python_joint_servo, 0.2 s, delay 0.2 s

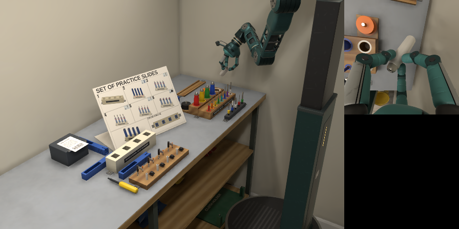R joints 46 23 89 48 -109 76, 466 -259 153, 30 -9 -95, -36 -93 -3, 18, tips 0 -22 152, 8 5 146, -18 10 152. Torso joints 833. Base. Camera -463 1611 922, 51 -73 -46, -82 -57 -2
arm.servo_j([0.807, 0.399, 1.548, 0.835, -1.898, 1.326])
arm.gripper.move(0.018)
arm.move_thumb(0.000, -0.022, 0.152)
arm.move_index(0.008, 0.005, 0.146)
arm.move_middle(-0.018, 0.010, 0.152)
torso.move(0.833)
base.move(0.000, 0.000, 0.000)

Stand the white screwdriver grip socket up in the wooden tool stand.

arm.servo_j([0.800, 0.424, 1.457, 0.975, -1.791, 1.836])
arm.gripper.move(0.003)
arm.move_thumb(0.000, -0.009, 0.146)
arm.move_index(0.006, 0.003, 0.145)
arm.move_middle(-0.002, -0.001, 0.144)
